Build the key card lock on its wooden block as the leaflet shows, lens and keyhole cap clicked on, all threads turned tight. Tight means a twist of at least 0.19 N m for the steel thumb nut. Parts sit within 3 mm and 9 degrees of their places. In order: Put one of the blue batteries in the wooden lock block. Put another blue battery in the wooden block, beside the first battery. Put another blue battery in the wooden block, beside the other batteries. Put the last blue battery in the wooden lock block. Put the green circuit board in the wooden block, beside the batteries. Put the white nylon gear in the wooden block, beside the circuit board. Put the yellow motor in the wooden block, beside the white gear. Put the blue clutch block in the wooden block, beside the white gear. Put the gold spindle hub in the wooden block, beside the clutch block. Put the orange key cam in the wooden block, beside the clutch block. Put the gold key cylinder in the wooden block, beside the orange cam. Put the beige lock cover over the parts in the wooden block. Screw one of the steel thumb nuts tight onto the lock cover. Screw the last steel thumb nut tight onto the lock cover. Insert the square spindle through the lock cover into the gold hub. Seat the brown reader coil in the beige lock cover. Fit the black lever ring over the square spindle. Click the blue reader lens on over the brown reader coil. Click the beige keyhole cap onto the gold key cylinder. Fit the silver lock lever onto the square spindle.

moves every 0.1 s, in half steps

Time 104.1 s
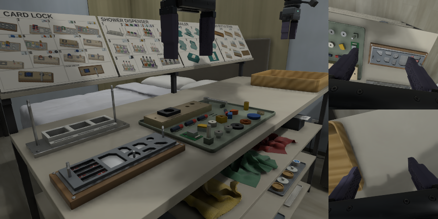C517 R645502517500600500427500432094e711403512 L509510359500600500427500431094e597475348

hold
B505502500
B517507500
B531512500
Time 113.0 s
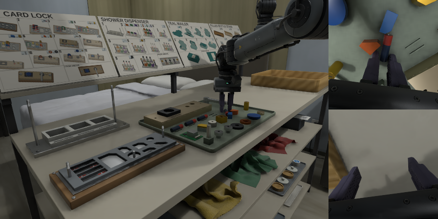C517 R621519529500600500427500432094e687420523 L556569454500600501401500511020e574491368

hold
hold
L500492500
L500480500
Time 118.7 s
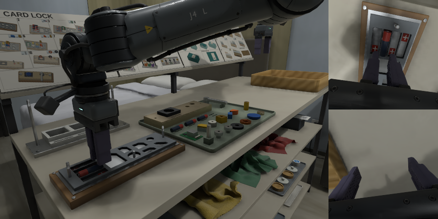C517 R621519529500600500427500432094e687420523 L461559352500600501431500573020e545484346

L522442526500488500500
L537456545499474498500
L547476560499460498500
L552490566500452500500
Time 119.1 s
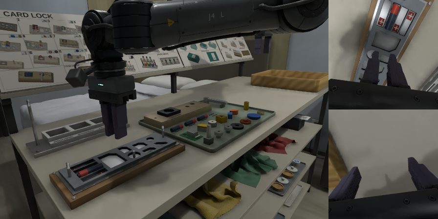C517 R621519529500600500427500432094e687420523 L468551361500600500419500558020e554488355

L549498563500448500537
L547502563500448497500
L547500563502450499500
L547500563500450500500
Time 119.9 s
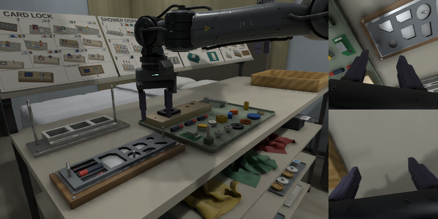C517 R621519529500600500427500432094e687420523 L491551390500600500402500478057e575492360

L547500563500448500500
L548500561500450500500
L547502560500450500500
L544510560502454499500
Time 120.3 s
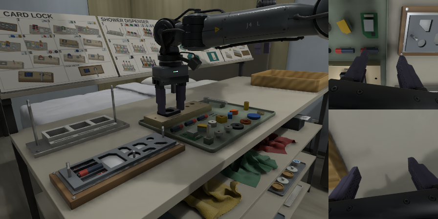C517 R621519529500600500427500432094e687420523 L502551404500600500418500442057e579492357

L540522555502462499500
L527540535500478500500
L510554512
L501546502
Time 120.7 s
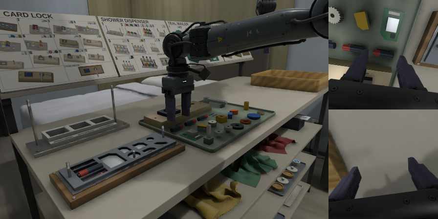C517 R621519529500600500427500432094e687420523 L506559410500600500427500431057e579492357

L500530500
L500516500
hold
hold
hold
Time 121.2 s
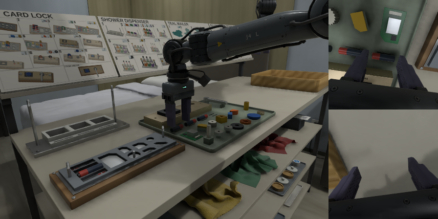C517 R621519529500600500427500432094e687420523 L506564410500600500427500432057e578492358

L500510500
L499520498
L499522498
L497520500
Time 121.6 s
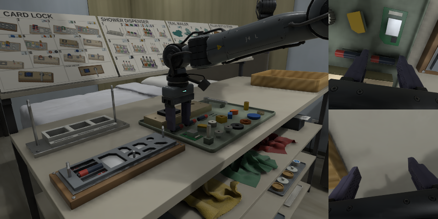C517 R621519529500600500427500432094e687420523 L506567410500600500427500432057e578492359

L498512501
hold
hold
L502500499502498499483
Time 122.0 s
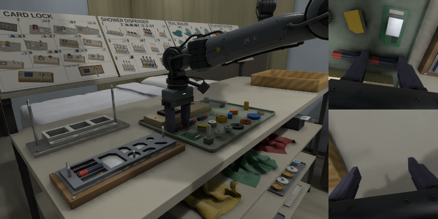C517 R621519529500600500427500432094e687420523 L506569410500600500427500432057e577492359

hold
L500500500500500500500
hold
hold
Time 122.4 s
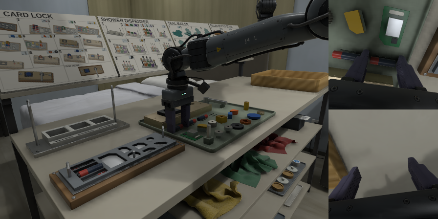C517 R621519529500600500427500432094e687420523 L506569410500600500427500431055e578492359

hold
L500498500
L500488500
L500474500
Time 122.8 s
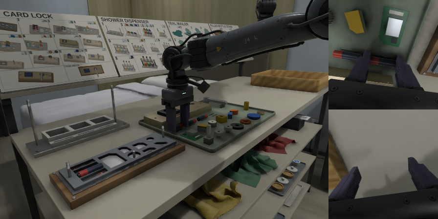C517 R621519529500600500427500432094e687420523 L506568410500600500427500431049e578492359

L497452497
L493436488
L480434470
L468444452
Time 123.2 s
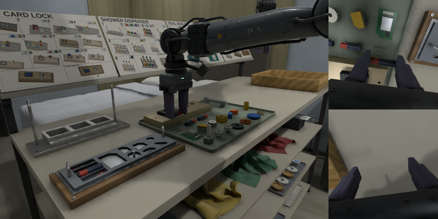C517 R621519529500600500427500432094e687420523 L504555407500600501427500431049e580492357

L455464433
L448484421
L443496415
L441500414
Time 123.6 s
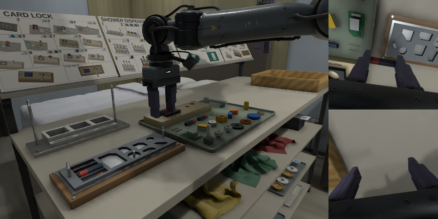C517 R621519529500600500427500432094e687420523 L493550390501600501427501431049e577492359

L441500414
L443498415498500501500
L441500414
L441500414
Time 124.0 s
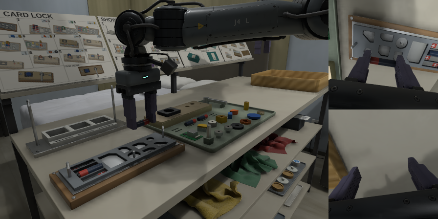C517 R621519529500600500427500432094e687420523 L480550371500600500427501431049e569491359

L441500414
L443500415
L443498415
L445502418
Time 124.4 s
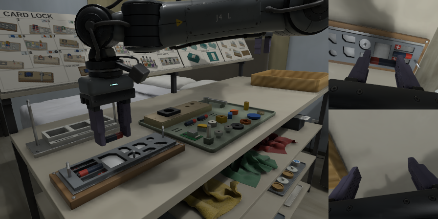C517 R621519529500600500427500432094e687420523 L468550354500600500427501431049e557489356

L460524439
L476544465
L491546486
L497536497498502501500
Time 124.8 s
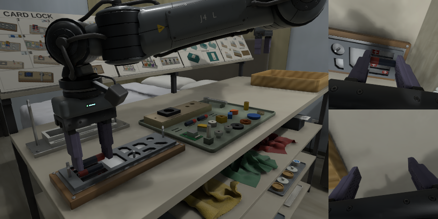C517 R621519529500600500427500432094e687420523 L461558342501600500427501431049e549486352

L500522500
L500512500
L500506500
hold
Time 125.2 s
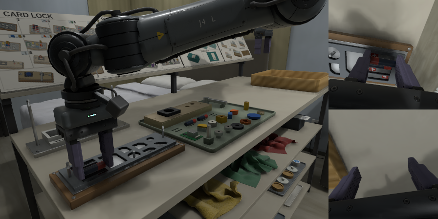C517 R621519529500600500427500432094e687420523 L461561342500600500427500432049e548486351

hold
L503506503502498499500
L504510502
L501512502500498500500
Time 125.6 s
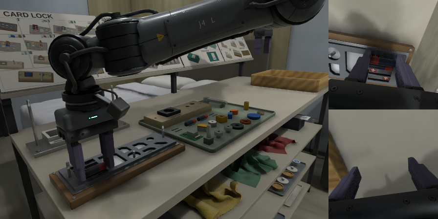C517 R621519529500600500427500432094e687420523 L461562343501600500427501431049e548486351

L500512500
L500508500
hold
hold
hold
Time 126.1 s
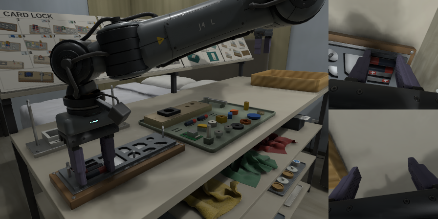C517 R621519529500600500427500432094e687420523 L461564343500600500428500431049e548485351

hold
L500500500500500500510
L500500500500500500507
hold
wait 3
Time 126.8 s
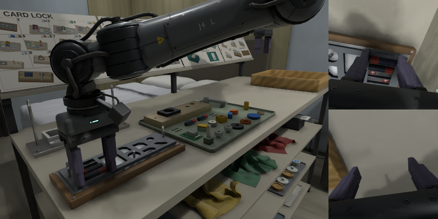C517 R621519529500600500427500432094e687420523 L461564343500600500428500431056e548485351

L500494500
L501482502
L505464506
L511446517
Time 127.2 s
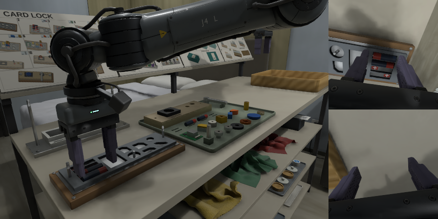C517 R621519529500600500427500432094e687420523 L461560343500600500428500431056e549486352

L525446536
L544464560
L557484575
L560494582
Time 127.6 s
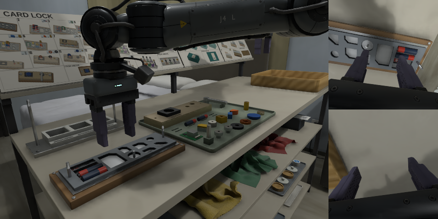C517 R621519529500600500427500432094e687420523 L470551355500600500428500431056e560490357

L562500584500500500503
L562502584
L560502585
L560500585
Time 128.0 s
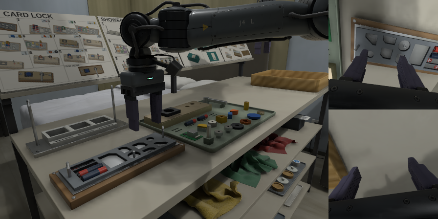C517 R621519529500600500427500432094e687420523 L485551376500600500428499431059e573492358

L560500585
L562500584
L560500582502502499500
L559500584
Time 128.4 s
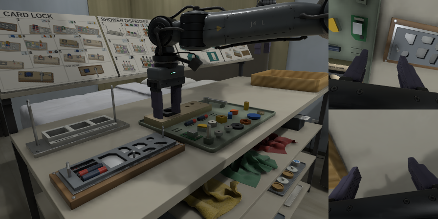C517 R621519529500600500427500432094e687420523 L497551393500600500427500431059e580492357

L559500584
L559500584
L560500582
L562500584
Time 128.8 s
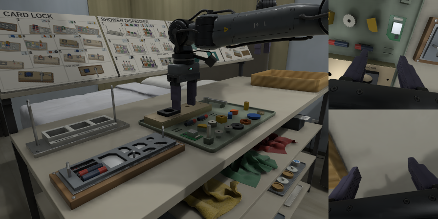C517 R621519529500600500427500432094e687420523 L513551414500600500427500431059e581492355

L560500585
L559500584
L557506578
L552518572
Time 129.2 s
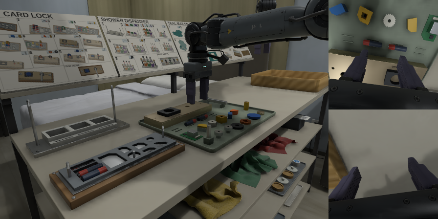C517 R621519529500600500427500432094e687420523 L526552432500600500427500431059e578492358

L538534552
L518548524
L504548505
L500536500
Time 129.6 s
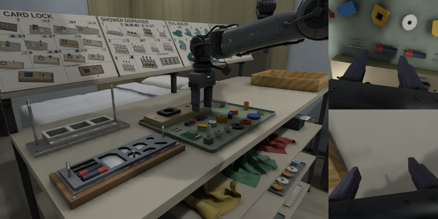C517 R621519529500600500427500432094e687420523 L529561437500600500427500431059e577492362

L501522502
L500510500
hold
hold
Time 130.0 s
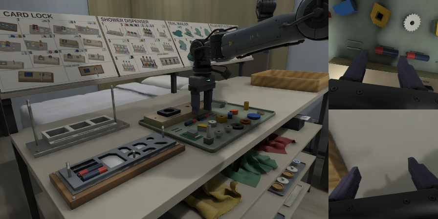C517 R621519529500600500427500432094e687420523 L529564437500600500427500431059e577492362

hold
L496508498
L492518496
L493522498
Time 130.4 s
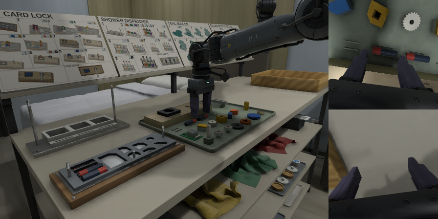C517 R621519529500600500427500432094e687420523 L528566437500600500427500431059e577492363

L497522500
L500514500
hold
hold
L499500498500500500481
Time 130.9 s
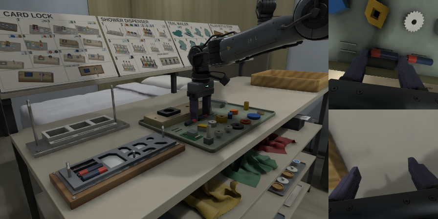C517 R621519529500600500427500432094e687420523 L528569437500600500427500431059e577491364

hold
L500500500
hold
hold
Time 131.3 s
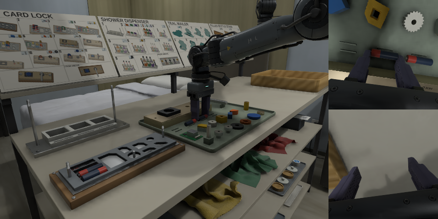C517 R621519529500600500427500432094e687420523 L528569437500600500427500431049e577491364

hold
L500498500
L500486500
L497474497
L484458484
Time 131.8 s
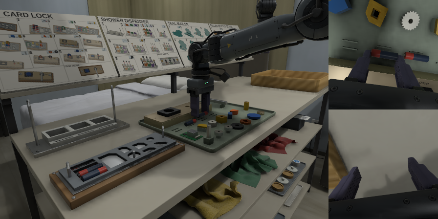C517 R621519529500600500427500432094e687420523 L527565436500600500427500431049e577492363

L472446469
L454460447
L438484432
L432496424
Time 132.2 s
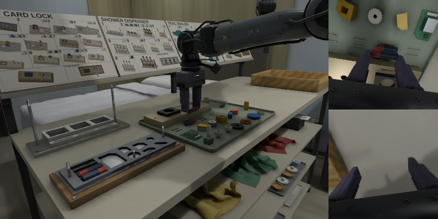C517 R621519529500600500427500432094e687420523 L516558423501600500427501432049e578492359

L429498424
L431500422498500501500
L429500421
L428500422
